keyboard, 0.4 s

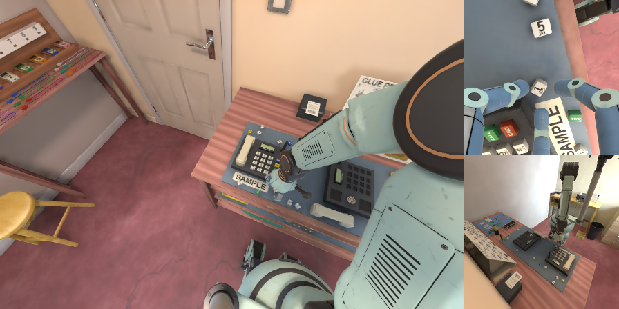R 181 663 205, 0 100 -1, -95 0 -32, 33, tips 0 -25 146, 21 12 147, -22 12 147. Base. Camera 1508, 0 88 48, 100 0 0

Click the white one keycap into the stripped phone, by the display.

> a3 f8 w1 x8 thumb 0 4 -1 index -4 -2 0 middle 4 -2 0
